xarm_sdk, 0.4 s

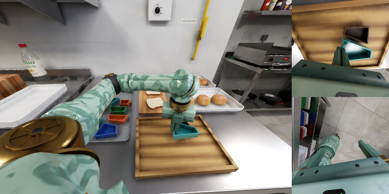R 348 -329 1087, 0 0 -100, -1 -100 0, 110. L 434 212 950, 1 -2 -100, 59 -81 2, 3. Base. Head 50 34. Camera 161 68 1302, 53 64 -56, 77 -64 0
right.set_servo_cartesian([348.1, -329.0, 1087.4, 179.9, -0.1, -0.4])
right.set_gripper_position(850)
left.set_servo_cartesian([434.4, 211.7, 949.8, 179.0, 0.3, 36.3])
left.set_gripper_position(25)
base.move(0.0, 0.0, 0.0)
head.move(50.3, 33.9)

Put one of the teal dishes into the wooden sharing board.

right.set_servo_cartesian([348.0, -328.8, 1087.5, 179.9, -0.1, -0.4])
left.set_servo_cartesian([435.0, 212.0, 940.2, 178.9, 0.3, 36.3])
left.set_gripper_position(0)
